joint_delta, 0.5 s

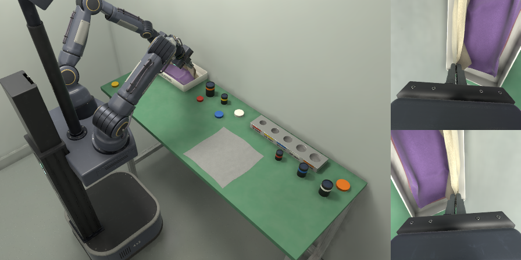R joints -15 58 18 75 -73 44 -22, 653 15 946, 56 1 -83, 83 3 56, 2. L joints -6 42 -6 89 -48 21 -50, 648 205 945, 56 2 -83, -83 -3 -56, 2. Torso joints 530. Base. Camera -301 -1152 2002, 45 54 -72, 75 -66 -2

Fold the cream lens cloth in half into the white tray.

R512504518514544527471503 L523499531516526546468502 B500500500
